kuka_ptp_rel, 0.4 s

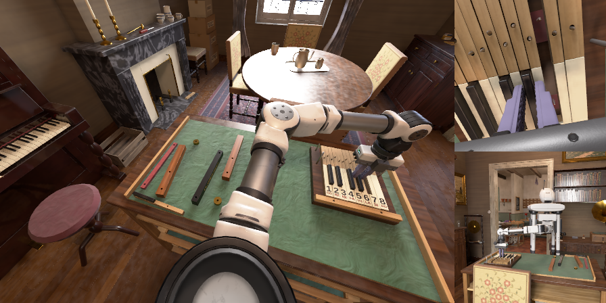R joints 15 99 96 79 80 86 -75, 587 -489 69, 0 0 -100, -31 -95 0, 14. Torso joints 622. Base. Head -1 47. Camera 249 -1 572, 68 -1 -74, -2 -100 0

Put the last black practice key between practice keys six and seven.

PTP_REL {A1 -0.73, A2 1.25, A3 -1.02, A4 0.69, A5 -0.99, A6 1.10, A7 0.47}
GRIP(19.4)
